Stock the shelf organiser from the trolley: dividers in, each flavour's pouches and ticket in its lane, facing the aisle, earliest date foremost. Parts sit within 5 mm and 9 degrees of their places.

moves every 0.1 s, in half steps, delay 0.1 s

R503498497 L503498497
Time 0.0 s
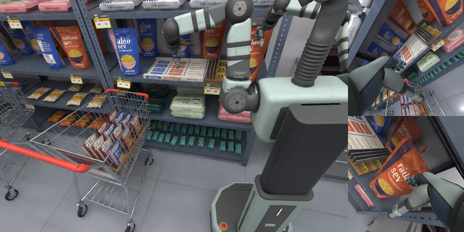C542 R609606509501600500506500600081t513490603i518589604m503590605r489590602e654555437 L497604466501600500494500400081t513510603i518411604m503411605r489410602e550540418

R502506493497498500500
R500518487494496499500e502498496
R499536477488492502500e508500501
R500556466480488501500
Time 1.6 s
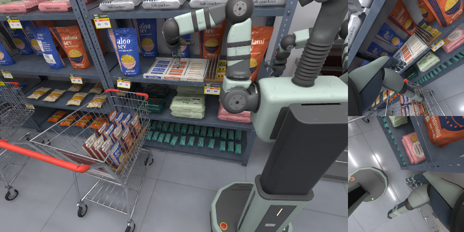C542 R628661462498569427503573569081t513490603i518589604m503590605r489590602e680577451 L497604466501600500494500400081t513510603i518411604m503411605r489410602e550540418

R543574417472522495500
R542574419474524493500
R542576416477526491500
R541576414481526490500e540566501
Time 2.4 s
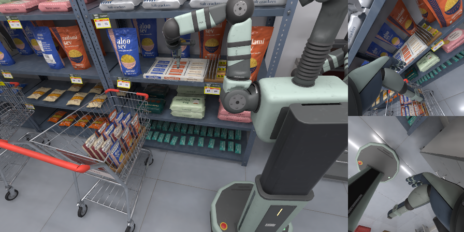C542 R645693426476547415536585537081t513490603i518589604m503590605r489590602e695603452 L497604466501600500494500400081t513510603i518411604m503411605r489410602e550540418

R543572417496520480500
R548572416498518478500
R548570416502514477500
R548570416504510476500e502574490
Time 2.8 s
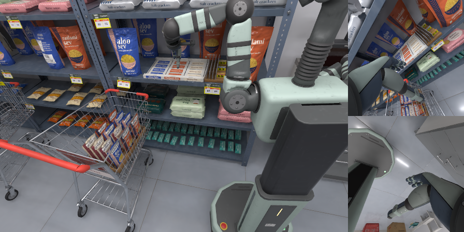C542 R654709408473550418554579530081t513490603i518589604m503590605r489590602e698617450 L497604466501600500494500400081t513510603i518411604m503411605r489410602e550540418

R549568418505506478500
R550566417506502479500
R550566417510498481500
R548564416512496483500
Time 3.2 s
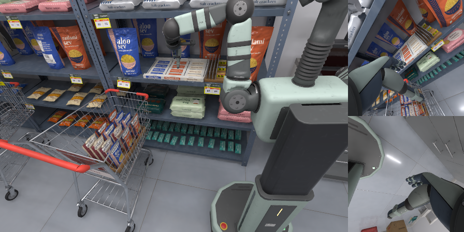C542 R665724391479557421566568532081t513490603i518589604m503590605r489590602e697633447 L497604466501600500494500400081t513510603i518411604m503411605r489410602e550540418

R546564415514492486500e491586464
R545564413517488489500e490588454
R540564410518486490500e487588446
R536564408519484495500e483584439
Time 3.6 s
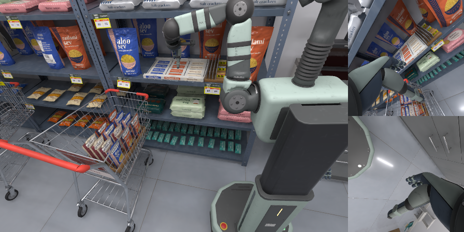C542 R675738372491567426568558544081t513490603i518589604m503590605r489590602e695652437 L497604466501600500494500400081t513510603i518411604m503411605r489410602e550540418

R529564406519482498500
R525562404521482501500
R521560403521480503500
R520558398521480503500
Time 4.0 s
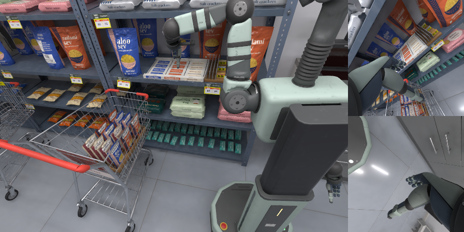C542 R681752352500577436561550561081t513490603i518589604m503590605r489590602e688669422 L497604466501600500494500400081t513510603i518411604m503411605r489410602e550540418

R515556396524480504500
R514554395527478504500
R513546396529478504500
R512536402534478503500
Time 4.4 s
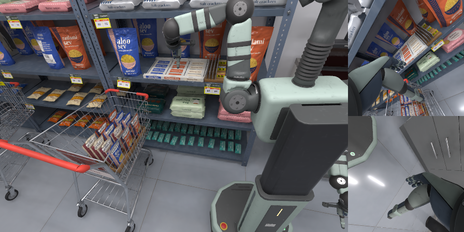C542 R685764330507588453549538579081t513490603i518589604m503590605r489590602e676682396 L497604466501600500494500400081t513510603i518411604m503411605r489410602e550540418

R512522417534480500500
R509508436533482499500
R508500457526486500500
R505496475517492499500
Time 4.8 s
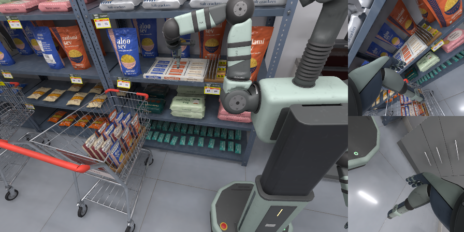C542 R687767317511596475537519591081t513490603i518589604m503590605r489590602e670680366 L497604465501600500494500400081t513510603i518411604m503411605r489410602e550540418

R502496490510496500500
hold
hold
L500500500
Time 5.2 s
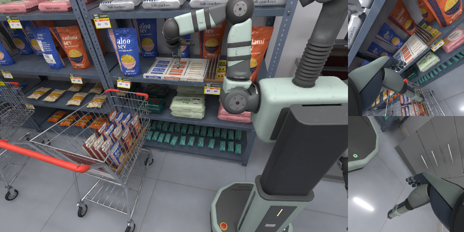C542 R687766316511597480536515592081t513490603i518589604m503590605r489590602e670678361 L497604465501600500494500400081t513510603i518411604m503411605r489410602e550540418

hold
R502504499 L500504500
R502518499e500518500 L500516500e500518500
R500534500e503538503 L500534500e500536500
R501546502e500544500 L500546500e500546500
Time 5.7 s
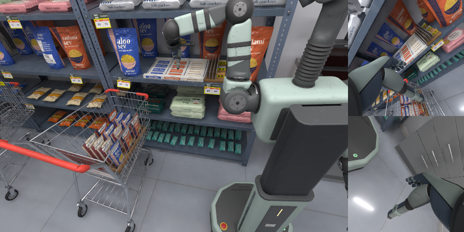C542 R687769315511597480536515592081t513490603i518589604m503590605r489590602e670682361 L497607465501600500494500400081t513510603i518411604m503411605r489410602e550544418

R502552499e497538490 L501552502e500544503
R499550498e496540493 L500550500e500542503
R500544500e499542498 L500544500e501542502
R500540500e500542503 L500538500e502542499
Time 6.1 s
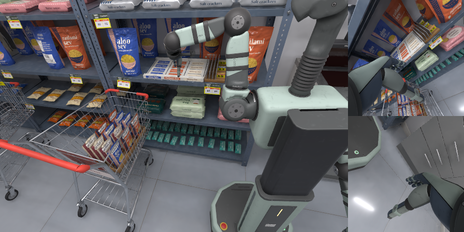C542 R687780315512597480536515592081t513490603i518589604m503590605r489590602e669691360 L497618465501600500494500400081t513510603i518411604m503411605r489410602e549553419

R500534500e504544507 L503534500e502542496
R500522500e506540513 L502522499e502534493
hold
hold
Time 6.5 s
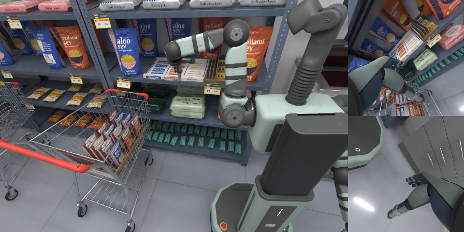C542 R687786315512597480536515592081t513490603i518589604m503590605r489590602e670698362 L497624465501600500494500400081t513510603i518411604m503411605r489410602e550560418

hold
hold
hold
B502502500
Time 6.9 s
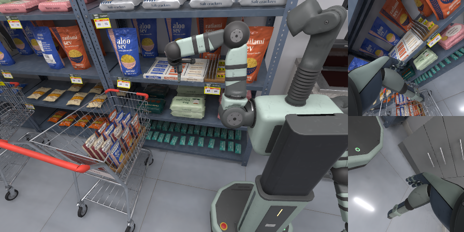C542 R687786315512597480536515592081t513490603i518589604m503590605r489590602e670698361 L497624465501600500494500400081t513510603i518411604m503411605r489410602e550560418

B507507500
B516516499
B525525499
B533532499
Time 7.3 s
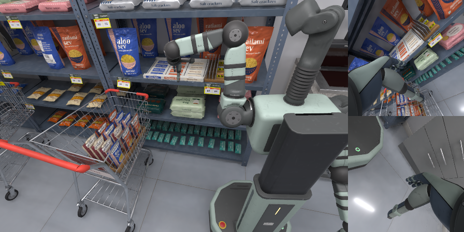C542 R683787319511597480536515592081t513490603i518589604m503590605r489590602e664698368 L494623469500600500494500400081t513510603i518411604m503411605r489410602e544560424

B539538498
B543543498
B545545498
B547546498
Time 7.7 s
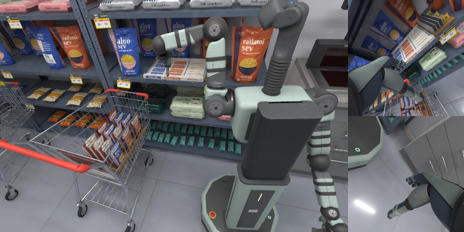C542 R667786338511597480536515592081t513490603i518589604m503590605r489590602e648698386 L478624489501600500493500400081t513510603i518411604m503411605r489410602e528560444

B545544498
B542541498
B537536498
L505496496 B531531499
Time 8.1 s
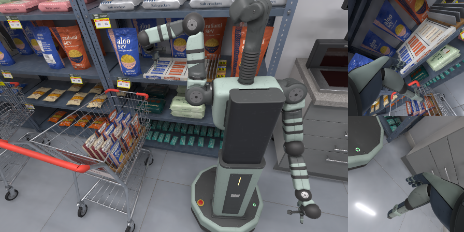C542 R649786358511597479537515592081t513490603i518589604m503590605r489590602e631698406 L461624510501600499493499400081t513510603i518411604m503411605r489410602e511560464

B524523499
B515514499
B506506500
hold
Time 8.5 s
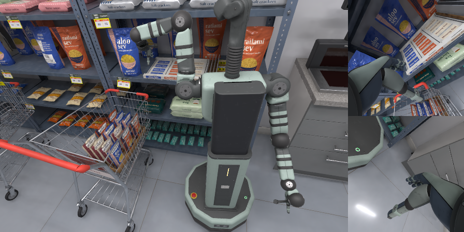C542 R641786367511597479537515592081t513490603i518589604m503590605r489590602e624698413 L453625521501600499492499400081t513510603i518411604m503411605r489410602e505560471

hold
hold
hold
hold
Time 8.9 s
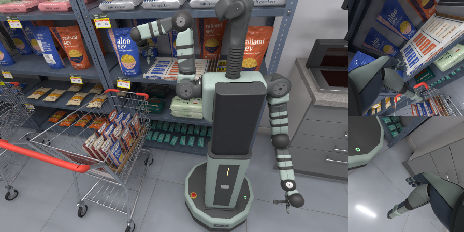C542 R641786367511597480537515592081t513490603i518589604m503590605r489590602e625698413 L454624519501600500492500400081t513510603i518411604m503411605r489410602e505560471

hold
hold
hold
hold
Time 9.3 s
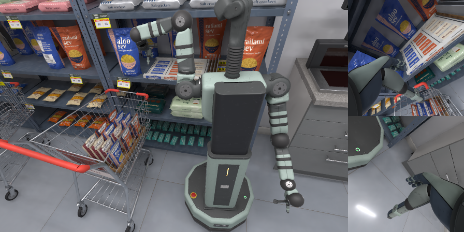C542 R641786367511597480537515592081t513490603i518589604m503590605r489590602e625698413 L453624519501600500492500400081t513510603i518411604m503411605r489410602e505560471

Li501500500r500507501
Lm501500500r500532497
Li502500500m502500500r501553476
Lr502548460
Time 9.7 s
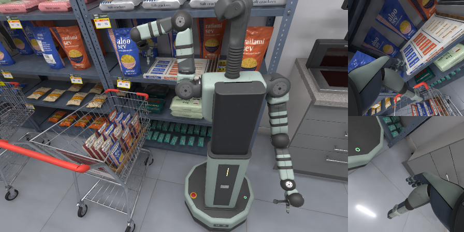C542 R641786367511597480537515592081t513490603i518589604m503590605r489590602e625698413 L453624519501600500492500400081t513510603i519411604m504411605r490441599e505560471

Lr502525458
Lr501506474
hold
Lr500500496
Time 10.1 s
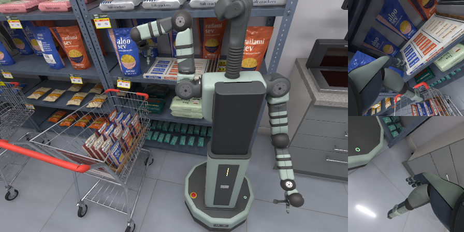C542 R641786367511597480537515592081t513490603i518589604m503590605r489590602e625698413 L453624519501600500492500400081t513511603i520411604m505411605r492467557e505560471

L504500505502502499500t500497501i500506501m500503500
L510504515504504499500t500493501i500510501m500507500
L518508532508508501500t500490501i500512501m500510500
L531512550513512500500t500489500i500511500m500511500
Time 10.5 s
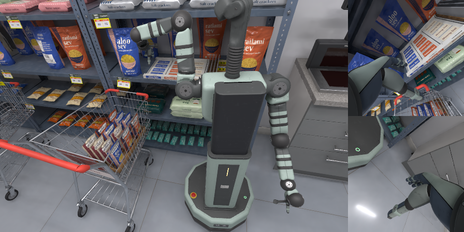C542 R641786367511597480537515592081t513490603i518589604m503590605r489590602e625698413 L455625523501600503489503401073t513504605i520421606m505417605r492467555e505560472

L542516566517516499500t500489500i500510500m500511500
L552520579523518499500t500489500i500511500m500511500
L559520584524518498500t500489500i500511500m500511500
L562520581525518495500t500488500i500511500m500512500
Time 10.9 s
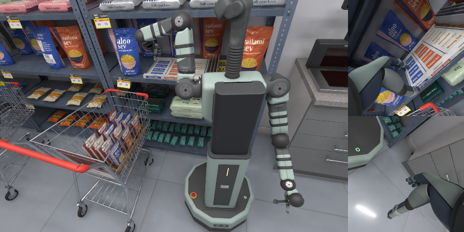C542 R641786367511597480537515592081t513490603i518589604m503590605r489590602e625698413 L466629540503598518477518404047t513491605i520434606m505430605r492467555e506562477

L565520579528514493500t500489500i500511500m500512500
L568520576529510491500t500490500i500509500m500512500
L568520573529506489500t500490500e508520538
L569518570530502486500t500494500i500504500m500505500e509522539
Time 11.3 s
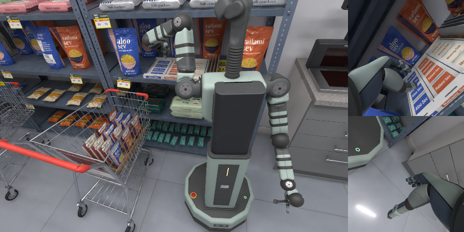C542 R641786367511597480537515592081t513490603i518589604m503590605r489590602e625698413 L480633557511592537472538412022t513479605i520445606m505444605r492467555e506565485

L566518567528496484500m500504500
L560518560527490483500t500500499m500501500
L549518550526486478500t500495499i500504499m500503499r500499499
L539516541523480478500t500499500i500501500m500501500r500499500
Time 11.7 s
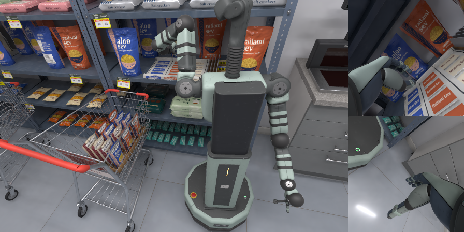C542 R641786367511597480537515592081t513490603i518589604m503590605r489590602e625698413 L493636571519581555483558420016t513475604i520448606m505447605r492466555e509570492

L528518531522476479500i500501500m500501500
L522518523520474481500t500496499i500502499m500503499r500500499
L518518519517474480500t500499500i500499500m500499500r500500501
L516516513517474480500m500499500e531510506
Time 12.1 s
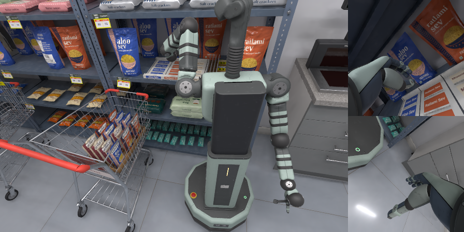C542 R641786367511597480537515592081t513490603i518589604m503590605r489590602e625698413 L498640578518569570507570429010t513472604i520450605m505449605r492466555e515574496

L522518508516478479500e513500497
L532516504512484480500e490490490
L545514504507490481500
L564510509501494479500
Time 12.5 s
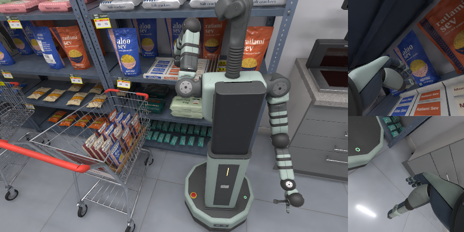C542 R641786367511597480537515592081t513490603i518589604m503590605r489590602e625698413 L505644580519560578526573437013t513473604i520448605m505448605r492466556e513573495

L580510515492498478500
L581506519485498479500e455512514
L581508519479494478500e494516518
L575506513477488478500
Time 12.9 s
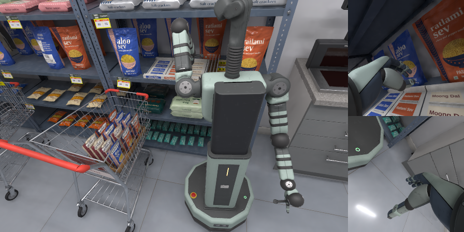C542 R641786367511597480537515592081t513490603i518589604m503590605r489590602e624698413 L523646584528563572539561432013t513473604i520448605m505448605r492466556e503574498

L565506506478482479500
L551504499481478480500
L545504494481474480500
L538502489483474480500
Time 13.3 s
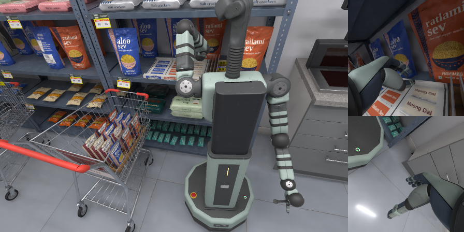C542 R641786367511597480537515592081t513490603i518589604m503590605r489590602e625698413 L535647584527570566559543431013t513473604i520448605m505448605r492466556e511577500

L536502483486472480500
L532502479486472480500
L529502476486470480500
L527502473489470480500
